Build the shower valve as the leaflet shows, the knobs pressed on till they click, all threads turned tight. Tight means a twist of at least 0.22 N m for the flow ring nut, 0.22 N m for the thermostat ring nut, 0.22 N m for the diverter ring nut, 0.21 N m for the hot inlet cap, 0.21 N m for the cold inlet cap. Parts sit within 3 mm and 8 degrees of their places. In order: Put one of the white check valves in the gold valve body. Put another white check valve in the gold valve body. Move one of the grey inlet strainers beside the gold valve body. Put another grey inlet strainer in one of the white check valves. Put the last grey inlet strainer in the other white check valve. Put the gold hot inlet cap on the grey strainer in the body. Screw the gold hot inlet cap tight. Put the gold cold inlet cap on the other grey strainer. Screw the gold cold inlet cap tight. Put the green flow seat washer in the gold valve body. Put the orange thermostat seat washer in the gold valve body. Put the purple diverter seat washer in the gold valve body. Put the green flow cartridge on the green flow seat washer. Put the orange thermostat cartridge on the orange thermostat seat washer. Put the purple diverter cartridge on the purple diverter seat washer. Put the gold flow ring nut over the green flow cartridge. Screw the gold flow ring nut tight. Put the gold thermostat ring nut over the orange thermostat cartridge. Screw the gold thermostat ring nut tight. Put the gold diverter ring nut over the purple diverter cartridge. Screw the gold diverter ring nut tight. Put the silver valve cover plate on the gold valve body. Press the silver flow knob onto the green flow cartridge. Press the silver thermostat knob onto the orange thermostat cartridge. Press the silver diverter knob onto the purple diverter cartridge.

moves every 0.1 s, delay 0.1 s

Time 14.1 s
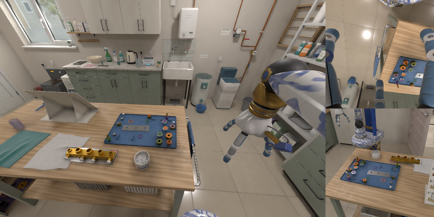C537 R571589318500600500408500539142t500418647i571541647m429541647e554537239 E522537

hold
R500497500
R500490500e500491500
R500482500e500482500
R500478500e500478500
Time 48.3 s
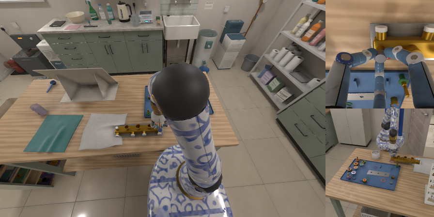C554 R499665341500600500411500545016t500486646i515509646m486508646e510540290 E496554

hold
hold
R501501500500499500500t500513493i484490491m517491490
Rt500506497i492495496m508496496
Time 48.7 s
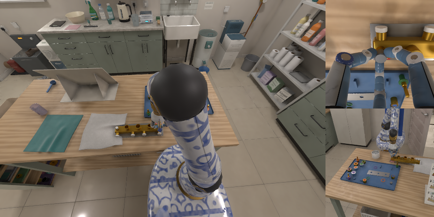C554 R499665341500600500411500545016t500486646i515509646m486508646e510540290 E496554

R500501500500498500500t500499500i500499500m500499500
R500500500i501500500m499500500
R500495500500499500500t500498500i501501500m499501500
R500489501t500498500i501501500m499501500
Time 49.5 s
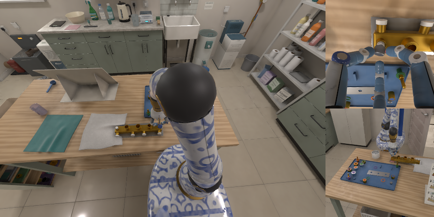C554 R497659347500600500409500541030t500477646i521512646m480511646e510540291 E496554

R487500553502496501500
R487501554502496501500e479522531
R487501553502496501500
R487501553502496501500
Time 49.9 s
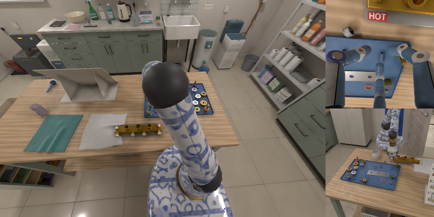C554 R492659370500600502407499536036t500474646i523513646m478513646e501550305 E496554

R487501554503496501500
R487502554503496501500
R487502553503496501500
R487503553503495502500e496536534
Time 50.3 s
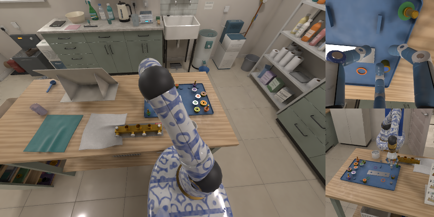C554 R487659394499600504405498530036t500474646i523513646m478513646e498563321 E496554

R487505554503496502500
R487507553503496501500
R489509543502496501500
R492511532502497501500
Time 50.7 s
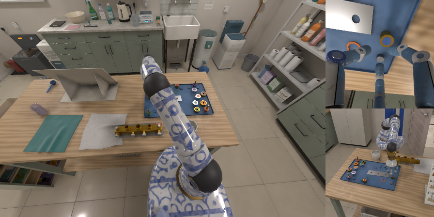C554 R481661416498600506403497523036t500474646i523513646m478513646e499584336 E496554

R495512520
R497511510502499502500
R499506504
R500502501
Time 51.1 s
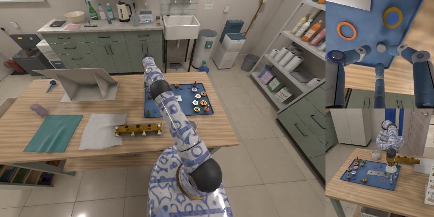C554 R479666424497600508402495521036t500474646i523513646m478513646e501593341 E496554

hold
hold
hold
hold
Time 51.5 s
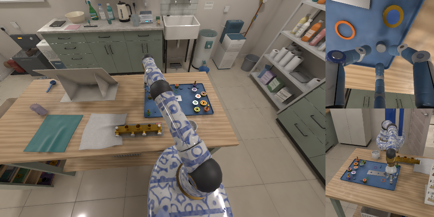C554 R479666424496600508402495521036t500474646i523513646m478513646e501592341 E496554

hold
hold
hold
R500504500
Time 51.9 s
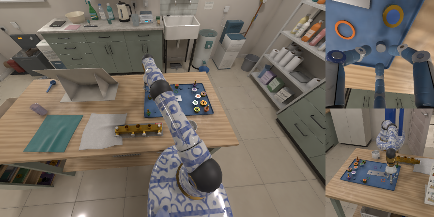C554 R479666424496600508402495521036t500474646i523513646m478513646e501592341 E496554

R499510501501500500500
R499513501
R499513500501500500500
R500510500
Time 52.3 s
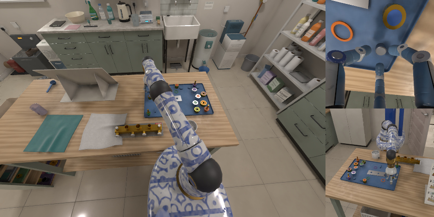C554 R479671425497600509402495521036t500474646i523513646m478513646e501594341 E496554

R500507500
R500505500
R500504500
hold
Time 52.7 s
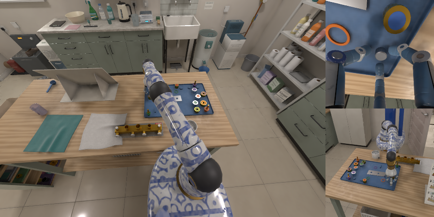C554 R479674425497599510402495521036t500474646i523513646m478513646e500595341 E496554

hold
hold
Rt500504500i497498500m504498500
hold
R500500499500499500500t500504500i497498500m504498500
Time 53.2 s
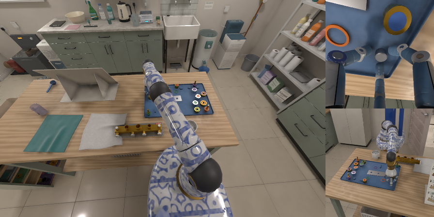C554 R479674425496599510402495521031t500477646i521512646m480512646e500595341 E496554

Rt500504500i496498500m504497500
Rt500504500i496498500m504497500
Rt500504500i496498500m504497500
R500500500500499500500t500504500i496498500m504498500
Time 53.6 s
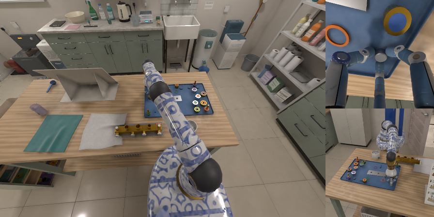C554 R479674424496599510402495520022t500481646i517510646m484509647e500595341 E496554

Rt500504500i496497500m504498500
Rt500502499i496497498m505498498
R500500500500499500500t500508496i489493494m512493493
Rt500514492i482489488m519489487
